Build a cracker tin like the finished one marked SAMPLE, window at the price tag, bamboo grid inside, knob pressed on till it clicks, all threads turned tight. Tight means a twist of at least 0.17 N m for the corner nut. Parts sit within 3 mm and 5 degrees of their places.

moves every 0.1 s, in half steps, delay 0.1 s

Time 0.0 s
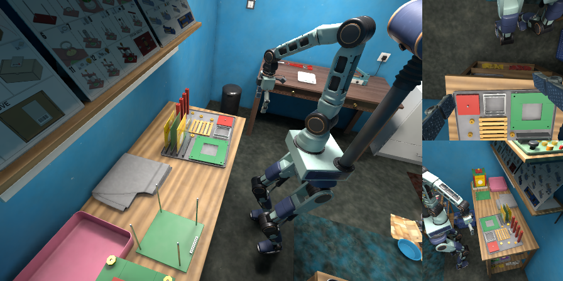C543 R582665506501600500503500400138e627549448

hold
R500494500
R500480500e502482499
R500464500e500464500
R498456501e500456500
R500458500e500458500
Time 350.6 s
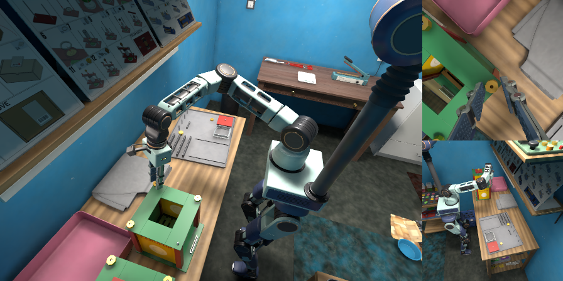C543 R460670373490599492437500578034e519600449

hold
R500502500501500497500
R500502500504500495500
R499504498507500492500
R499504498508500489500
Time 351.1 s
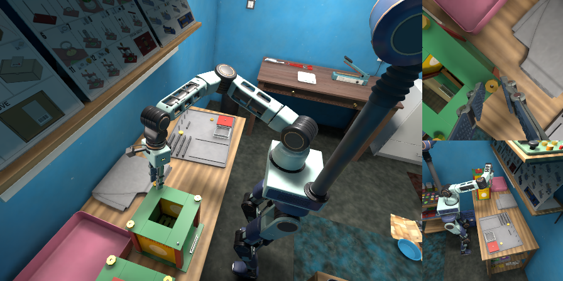C543 R460671373494600495437500578034e518600446

R499504498508500489500
R499502498507500492500
hold
R500500500502500499500
R500500500500500500476
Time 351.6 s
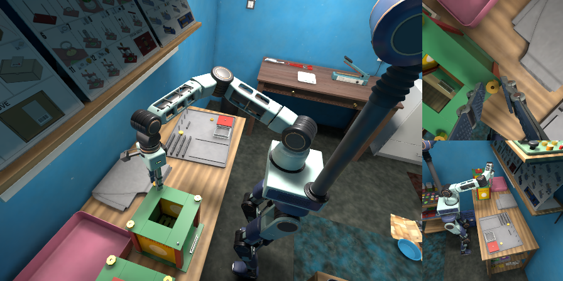C543 R460671373500600500437500578034e515600441

hold
R500500500
hold
hold
hold
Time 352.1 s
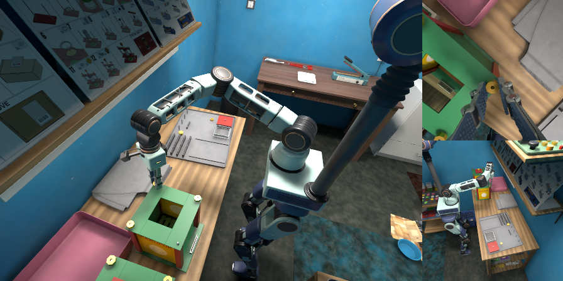C543 R460671373500600499437501578022e515600442

hold
hold
R500500500502548499500
R500500500502596499500e503480494
R500500500501614497500
R500500500501616497500e504476491
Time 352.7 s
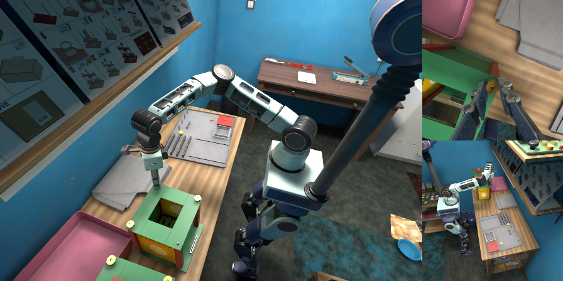C543 R460671373500600500489500599022e516596441

R500500500501618497500
R500500500501616497500e505476488
R500500500500616496500
R500500500500616496500
R500500500501616497500e508472485
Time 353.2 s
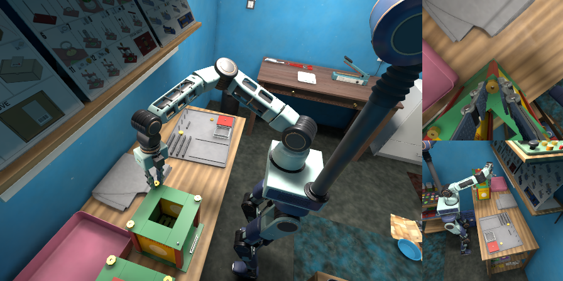C543 R460671373500600500584500554022e518588438

R500500500501616497500
R500500500500616496500
R500502500500616496500e507472480
R499502498500616496500
R501502497500616496500e506474478
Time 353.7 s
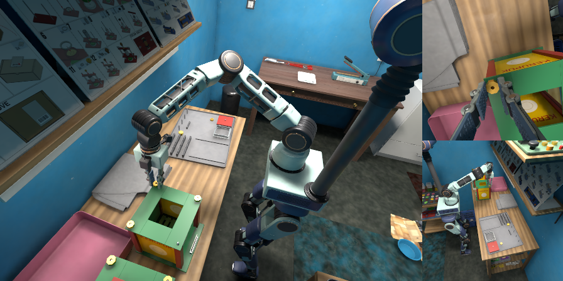C543 R460671373500600500587500450022e521580433

R501502497500616496500
R501502497500614496500e507474476
R501502497500618496500
R501502497499618498500e511474474
R501502497499614498500
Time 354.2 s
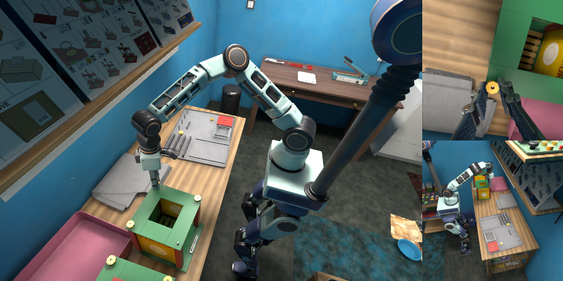C543 R460671373500600500494500400022e523572426

R501502497498616496500
R501502497498616496500e509478470
R501504497499614498500
R500504496501616497500e508482468
R500504496501618497500
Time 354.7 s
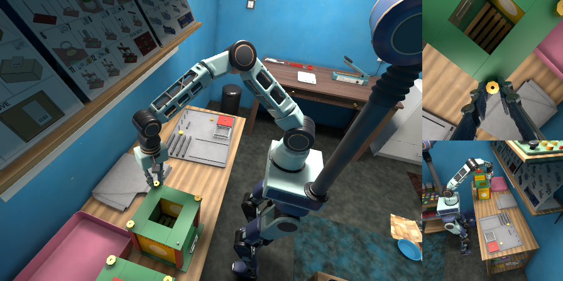C543 R460671373500600500408500460022e526566417

R500504496499614498500
R500504496499614498500e509486470
R500504496499614498500
R500504496499600498511
R500504496499520498500
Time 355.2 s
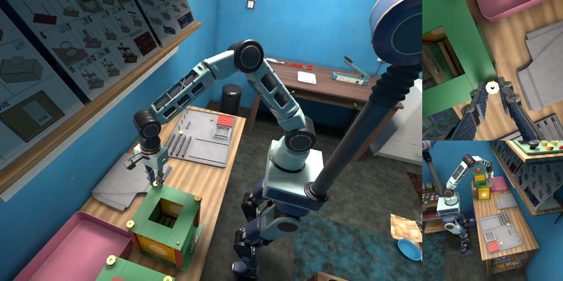C543 R460671373499600500420499560023e529561408

R501504497500430500500e491512525
R499500503501392502500
R499498503501384502500
R500500500500384500500e488520536
R500500500500382500500
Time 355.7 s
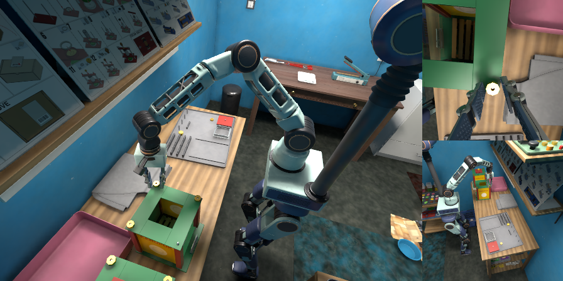C543 R460672373500600501403500475033e527565416

R498500501498384501500
R500500500499384503500e489524535
R500500500499384503500
R501500502501384502500
R500500500501386502500e487528530
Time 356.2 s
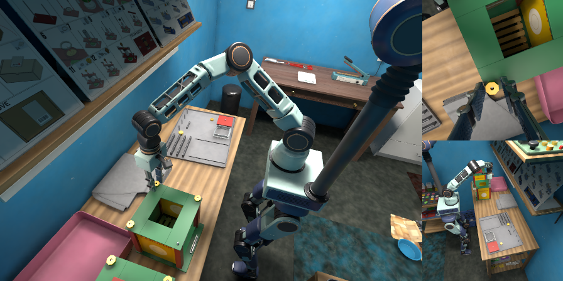C543 R460672373500600500479500402033e524571424

R502500499501386502500
R501500502501386502500
R500500500499384503500e487532527
R500500500500382500500
R499500503501384502500e487534523
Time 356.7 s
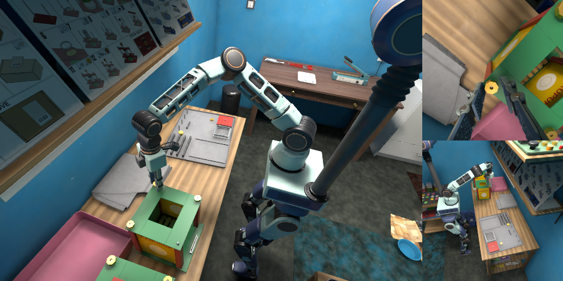C543 R460672373500600500577500437033e521579432

R499500498499384503500
R500500500499384503500e490532519
R501500502501384502500
R500502500501384502500e490532515
R500500500501384502500
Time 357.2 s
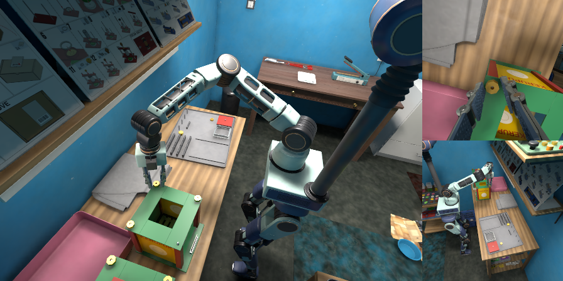C543 R460672373500600500592500540033e518588437

R501500502499384503500e490534515
R500500500499384503500
R500502500499384503500
R499500498501384502500e493526508
R500500500501400502476
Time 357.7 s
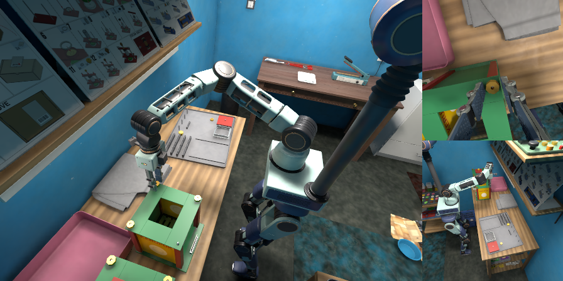C543 R460671373500600500506500600033e516596440

R500500500500482500500
R500500500500570500500e505486497
R502500499500608500500
R500500500499616498500e507474492
R500500500500616496500
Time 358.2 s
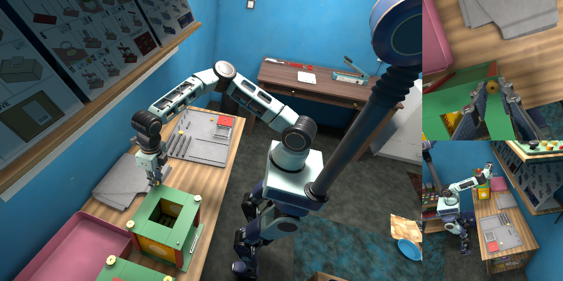C543 R460672373500600500553500585022e517592439

R500500500500616496500e507474487
R500500500501616497500
R500500500501618497500e508470485
R500500500501616497500
R500500500500614496500e507472480
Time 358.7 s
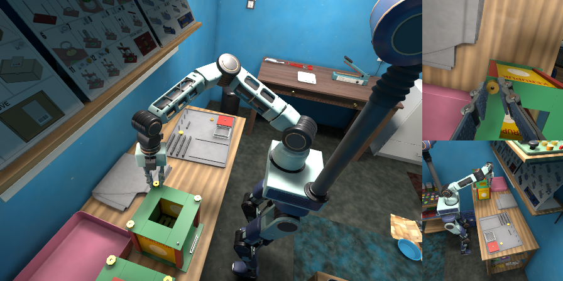C543 R460672373499600500600501492022e519584435

R499500498500618496500
R501500497500618496500e509474479
R501500497499616498500
R501500497499614498500e509472479
R501500497498616496500
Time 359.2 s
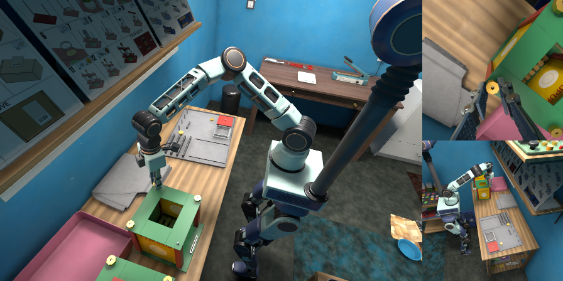C543 R460672373499600501538501407022e522576429

R501500497498616496500
R501500497498616496500e510476472
R501502497499618498500
R501502497499616498500e510480472
R501502497499616498500
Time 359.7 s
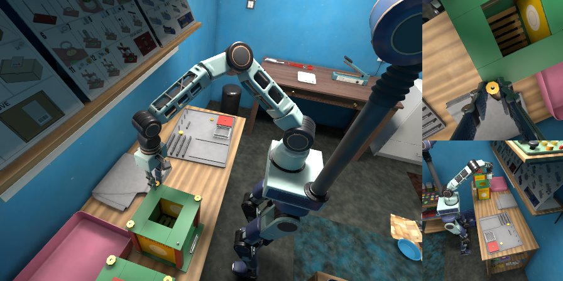C543 R460672373499600500434500425022e525568421

R501502497498616496500
R500502496498616496500e506482469
R500502496501614497500
R500502496501614497500e508486468
R500504496499616498500
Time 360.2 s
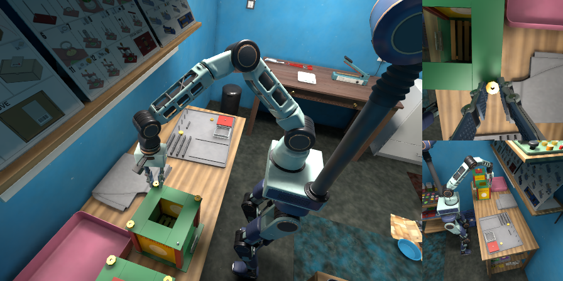C543 R460672373500600500403500525022e528563412

R500504496499608498500
R500504496499566498500
R500504496499522498500
hold
hold
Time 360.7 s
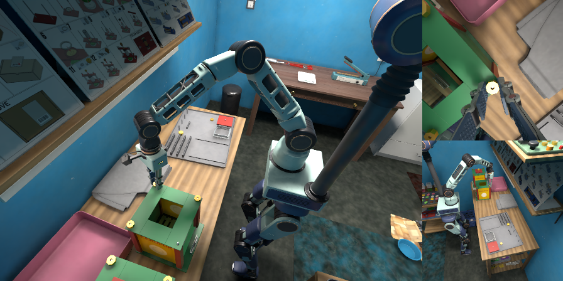C543 R460671373499600500428499570022e529561407

R499500498500500500500
hold
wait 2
R500500500500500500500
hold
hold
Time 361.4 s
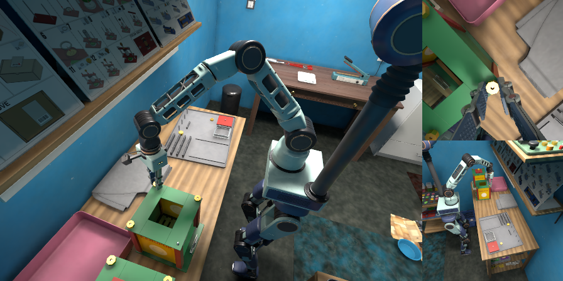C543 R460671373499600500429499571022e530561407

hold
R499502498500448500511
R500502496500398500500
R500502496500382500500e487518534
R500500500501384502500
R499500503499384503500
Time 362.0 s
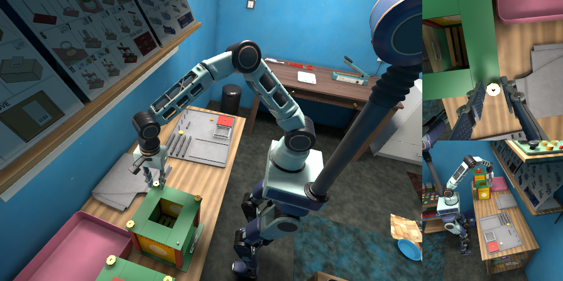C543 R459672373500600500400500496033e527564414

R501500502498384501500e489520535
R500500500500384500500
R500500500501386502500e487524534
R502500499499384503500
R501500502499384503500
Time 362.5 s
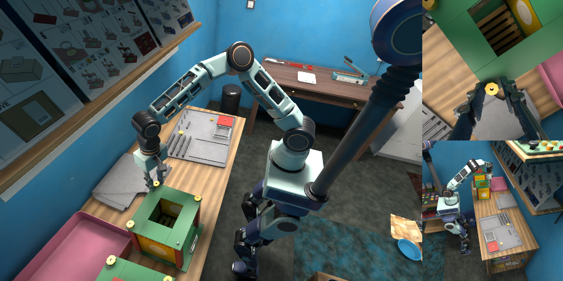C543 R460672373500600500458500409033e524570423

R500500500501384502500e489528531
R500500500501384502500
R498500501501384502500
R500500500501386502500e487532527
R500500500501384502500
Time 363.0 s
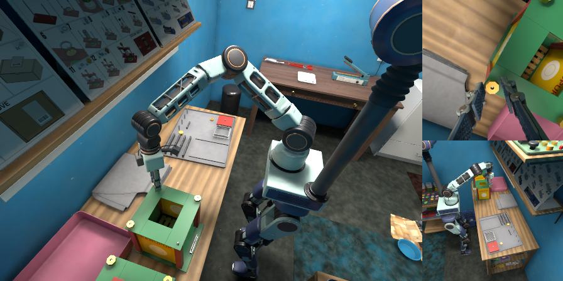C543 R460672373500600500561500421033e521577430

R499502503499384503500
R500500500498384501500e489532522
R502500499501384502500
R500500500501384502500e489534517
R500500500501384502500
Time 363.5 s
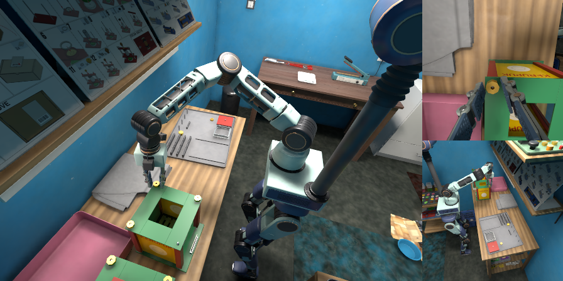C543 R460672373500600500598500520033e518586436

R498500501499386503500e492532515
R500500500499384503500
R501502502501382502500e493528513
R500500500501384502500
R500500500499386503500e492530511
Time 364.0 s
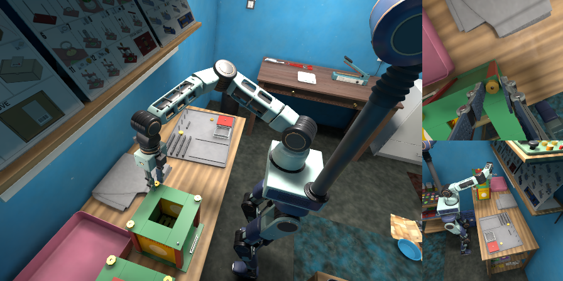C543 R460672373500600500528500596033e516594439

R500500500499400503477
R500500500500480500500
R500500500502568499500e504484495
R500500500502608499500
R502500499499616498500e507474492
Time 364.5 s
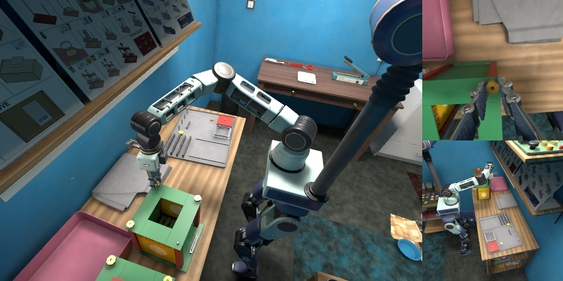C543 R460672373500600500532500595022e516594439

R502500499499618498500
R500500500498616496500e508472489
R500500500498616496500
R502500499501616497500e508474485
R501500497501616497500
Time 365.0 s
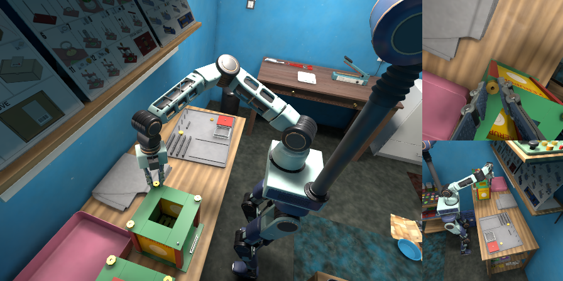C543 R460672373499600500599501514022e519586436

R501500497500616496500
R501500497500616496500e507472480
R501500497498616496500
R501500497498616496500
R501502497498616496500e508476477
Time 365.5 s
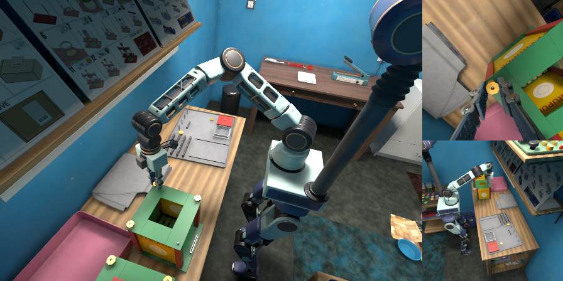C543 R460672373499600500557501418022e522576430

R501502497498616496500
R501502497498616496500
R501502497498618496500e508478473
R501502497499616498500
R501502497499614498500
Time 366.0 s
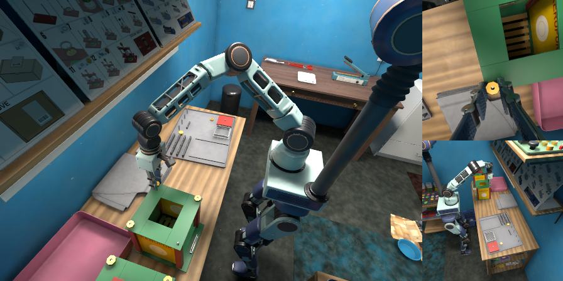C543 R460672373499600500452500412022e525569422

R501502497498616496500e507482471
R501502497498616496500
R501504497499614498500e506484469
R501504497501616497500
R501504497501616497500
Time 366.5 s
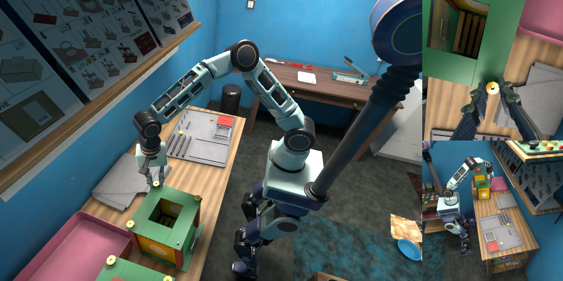C543 R460672373499600500400499502022e527564414

R501504497501616497500e507488467
R501504497501600497511
R501504497499520498500
R501504497500430500500
R499502503500390500500e487518534
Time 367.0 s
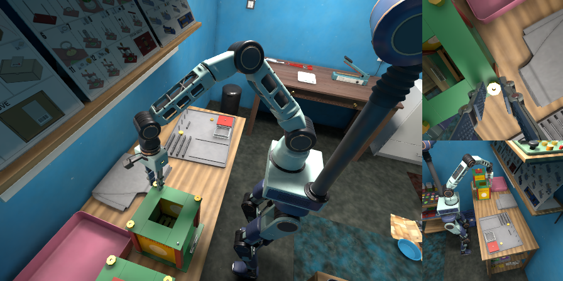C543 R460672372499600500408500540033e528562410

R499502503500384500500
R499502503501384502500e489520538
R501502502499384503500
R498500501499384503500
R498500501501384502500e489524533
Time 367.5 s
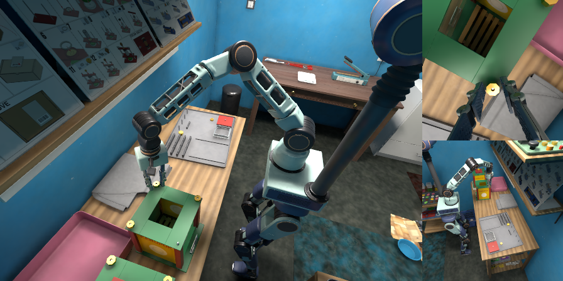C543 R460672373500600500423500437033e525567419

R500500500501382502500
R501500502498384501500
R500500500498384501500e488528532
R500500500501384502500
R500500500501384502500e487532527
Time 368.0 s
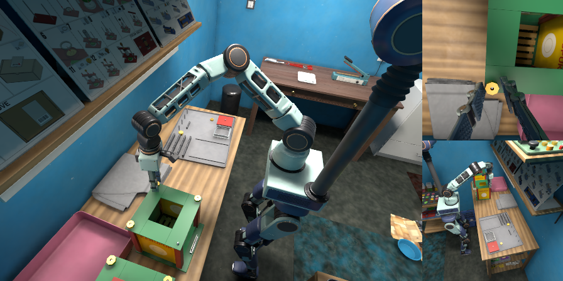C543 R460672373500600500522500402033e522574428

R500500500499384503500
R498500501499384503500
R500500500501384502500e489532522
R500500500501384502500
R501502502501386502500e491532521
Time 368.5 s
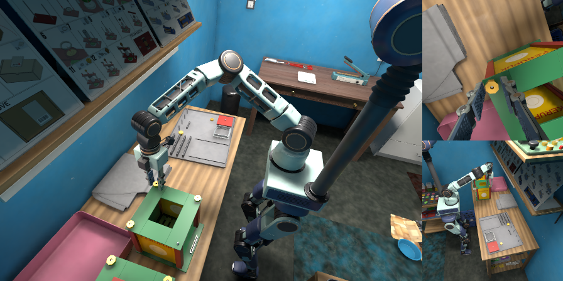C543 R460672373500600500597500475033e519583434

R501500502499384503500
R500500500499384503500e491532516
R500500500501384502500
R500502500501384502500e491530512
R500500500499384503500
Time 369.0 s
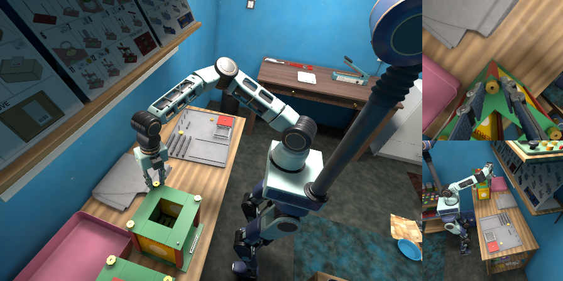C543 R460672373500600500566500575033e517591439

R500500500499384503500e492528511
R500500500501384502500
R500502500501392502500e495526507
R500500500499432503500
hold
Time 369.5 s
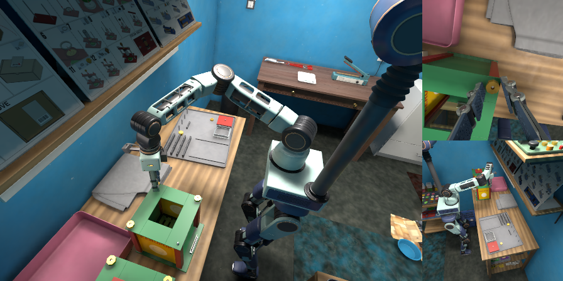C543 R460672373500600500477500597033e515598441

hold
hold
R500502500501550497477
R501500497501598497500e501482490
R499498498499614498500
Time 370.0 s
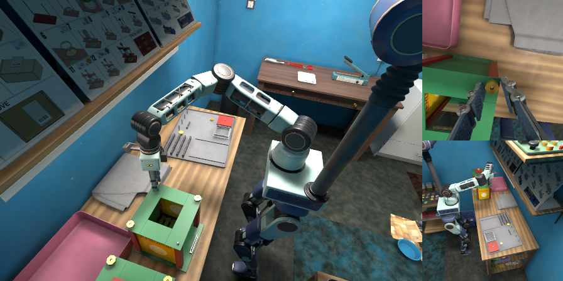C543 R460672373500600500512500599027e516596440

R500500500499616498500
R500500500501618497500e508472489
R500500500501616497500
R500500500501614497500e507474487
R500500500501616497500
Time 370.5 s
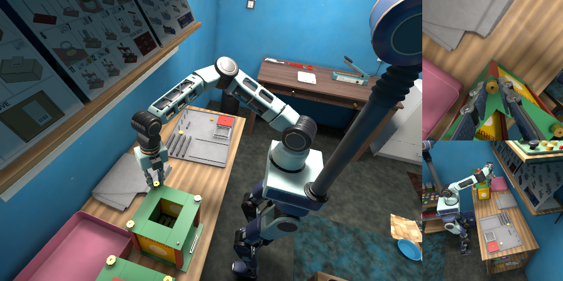C543 R460672373500600500594500535024e518588437

R499500498501616497500
R499500498501614497500e508472482
R501500497498616496500
R501500497498616496500
R501500497498618496500e508472477
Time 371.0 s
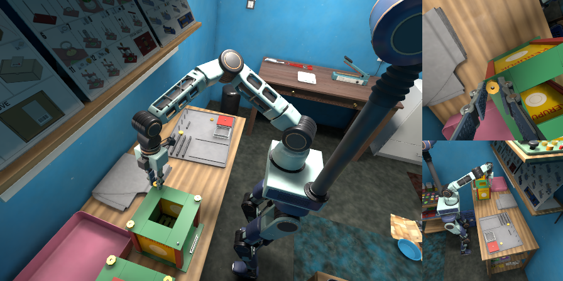C543 R460672373499600500574500432023e521579432

R501502497500616496500
R501502497498616496500e509476475
R501502497499616498500
R501502497499614498500e511476474
R501502497499616498500
